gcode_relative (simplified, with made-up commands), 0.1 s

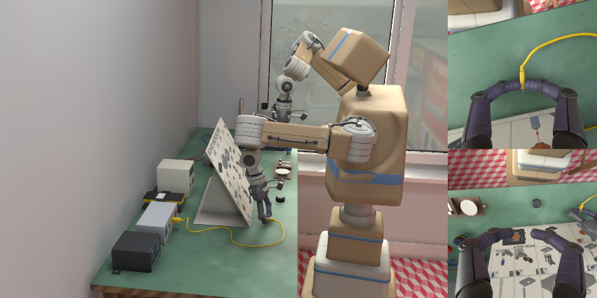R 300 -95 194, 0 2 -100, -5 100 2, 25, tips 0 -21 130, 0 21 130. L 294 143 2, -29 1 -96, 3 100 0, 2, tips 0 10 129, 0 -8 129. Base. Camera 27 1638 785, 26 -91 -33, -96 -28 1

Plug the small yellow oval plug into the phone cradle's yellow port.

T1 G91 G1 X5.1 Y8.0 Z2.3 A2.1 B0.1 C0.2 S27.1
T1 M100 (thumb) 0.0 -1.0 0.0
T1 M100 (index) 0.0 1.0 0.0
T2 G91 G1 X0.2 Y0.9 Z6.7 A0.0 B0.0 C0.0 S0.0
